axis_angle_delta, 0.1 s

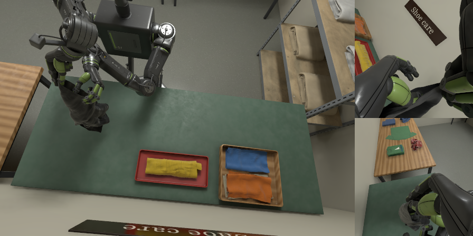R 509 -95 467, 57 -15 -81, -46 -87 -17, 0, tips 15 43 124, 25 50 125, 6 48 126, -10 43 56, -22 42 51. L 527 -50 402, 93 -38 -4, -38 -93 1, 31, tips 15 -24 124, 24 -70 125, 6 -70 125, -10 -40 66, -21 -39 60. Base. Camera 782 296 1005, -34 4 -94, -10 99 8

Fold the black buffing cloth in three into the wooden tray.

right rotation: -0.48 -0.06 -0.88 0.1; thumb: 0.5 4.0 -2.4; index: -0.7 -2.0 -1.0; middle: -0.3 -2.0 -1.4; ring: 0.0 0.0 0.0; little: 0.1 -0.1 0.1
left position: 0.3 0.2 -0.7; gripper: 3.1; thumb: 0.0 0.0 -0.1; index: -0.1 0.0 0.0; middle: 0.0 0.0 0.0; little: 0.1 0.0 0.0
base: 0.0 0.0 0.0
